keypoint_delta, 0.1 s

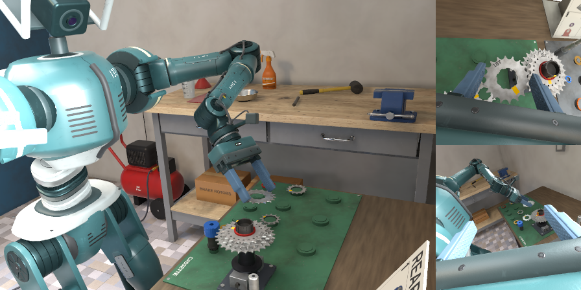R -297 146 554, 73 19 66, 66 6 -75, 110. L 57 382 766, 44 71 -55, -71 -9 -69, 72. Base. Camera 536, -3 33 94, 100 7 0

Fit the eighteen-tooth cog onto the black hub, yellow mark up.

R500500500 L505494472455499499467501455 B500500500
